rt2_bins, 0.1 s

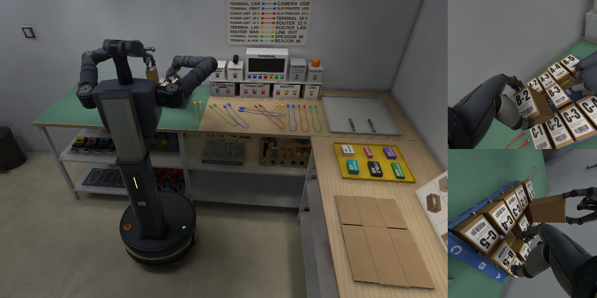R 656 -116 165, 49 -22 -84, 18 97 -16, 61, tips 15 9 125, 24 85 125, 6 85 125, -10 40 66, -22 40 59. L 689 56 251, -2 0 -100, -98 18 1, 73, tips 15 -4 125, 24 -91 125, 6 -92 125, -10 -42 56, -22 -42 51. Base. Camera -1299 -551 1091, 78 4 -62, 3 -100 -3

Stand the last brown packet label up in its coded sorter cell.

0 122 111 129 128 128 128 93 128 128 128 128 128 128 128 128 128 128 128 128 128 128 128 132 124 127 128 128 128 101 128 128 128 128 128 128 128 128 128 128 128 128 128 128 128 128 128 128
